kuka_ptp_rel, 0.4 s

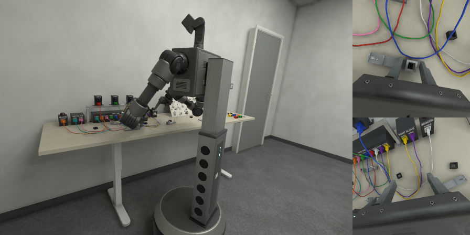R joints 15 15 -42 132 -30 -109 93, 441 -118 154, 65 -6 -76, -30 -94 -18, 81. L joints 22 25 -46 110 -52 -67 83, 478 113 28, 50 -21 -84, -39 -92 0, 44. Torso joints 821. Base. Camera -495 1013 429, 54 -81 -23, -82 -57 6

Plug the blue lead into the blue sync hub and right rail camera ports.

R: PTP_REL {A1 -0.01, A2 -0.15, A3 0.17, A4 0.12, A5 0.21, A6 -0.18, A7 -0.43}
L: PTP_REL {A1 4.44, A2 -2.51, A3 4.69, A4 4.56, A5 -27.52, A6 -1.28, A7 24.73}
SET_torso({t1 -1.4})
